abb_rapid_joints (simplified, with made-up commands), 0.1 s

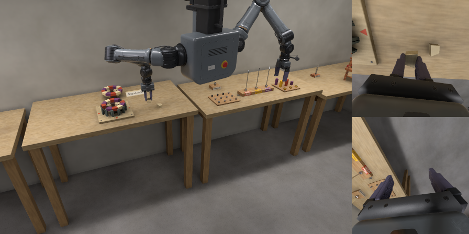R joints -17 138 -123 127 39 20 5, -111 -577 1108, 0 0 -100, -94 34 0, 94. L joints 93 49 -117 120 -67 -11 -39, 379 239 952, 0 -1 -100, -29 -96 0, 29. Torso joints 513. Base. Camera -1149 907 1782, 74 -44 -51, -52 -86 -2
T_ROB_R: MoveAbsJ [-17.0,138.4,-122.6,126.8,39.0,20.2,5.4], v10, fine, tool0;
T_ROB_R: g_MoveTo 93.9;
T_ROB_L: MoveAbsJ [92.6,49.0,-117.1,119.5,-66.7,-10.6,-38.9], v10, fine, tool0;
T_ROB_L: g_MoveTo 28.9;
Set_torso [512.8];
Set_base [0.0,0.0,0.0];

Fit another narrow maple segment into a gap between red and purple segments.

T_ROB_R: MoveAbsJ [-17.1,138.4,-122.5,126.8,39.1,20.1,5.5], v10, fine, tool0;
T_ROB_L: MoveAbsJ [96.0,52.9,-115.8,117.1,-69.6,-5.8,-37.5], v300, fine, tool0;
T_ROB_L: g_MoveTo 19.0;
